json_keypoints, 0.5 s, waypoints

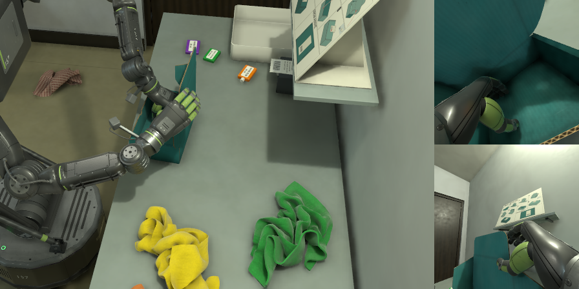R 611 -125 1049, 22 95 -22, 63 3 78, 42, tips 15 19 124, 21 76 125, 4 77 125, -13 78 121, -28 80 109. L 553 3 818, -1 2 -100, -99 14 1, 63, tips 16 -8 125, 21 -85 125, 4 -86 125, -12 -86 121, -27 -85 110. Base. Camera 746 -1184 2028, -2 68 -74, 100 7 4
{"right": {"points": [584.8, -238.9, 1076.1, 591.9, -126.1, 1025.3, 631.0, -123.9, 1073.7], "thumb": [15.1, 19.1, 123.9], "index": [20.7, 76.2, 125.1], "middle": [3.9, 76.5, 124.8], "ring": [-12.8, 78.3, 121.3], "little": [-27.7, 80.0, 109.2]}, "left": {"points": [554.1, 0.7, 937.7, 512.3, 8.3, 818.1, 594.2, -3.0, 817.4], "thumb": [15.5, -7.8, 124.8], "index": [20.9, -85.0, 125.5], "middle": [4.0, -85.8, 125.0], "ring": [-12.3, -85.7, 121.4], "little": [-26.9, -84.7, 110.4]}, "base": [0.0, 0.0, 0.000]}

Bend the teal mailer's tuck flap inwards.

{"right": {"points": [563.3, -233.0, 1071.6, 598.3, -127.7, 1015.1, 616.4, -120.6, 1078.5], "thumb": [15.1, 16.1, 124.4], "index": [20.7, 77.1, 125.7], "middle": [3.9, 78.4, 125.3], "ring": [-12.8, 78.1, 121.3], "little": [-27.8, 80.0, 109.2]}, "left": {"points": [553.2, 1.9, 922.9, 510.8, 9.4, 803.4, 593.3, -1.8, 802.5], "thumb": [15.4, -7.9, 124.8], "index": [21.2, -86.4, 125.2], "ring": [-12.1, -85.2, 121.7], "little": [-27.1, -87.9, 109.0]}, "base": [0.0, -0.1, 0.000]}
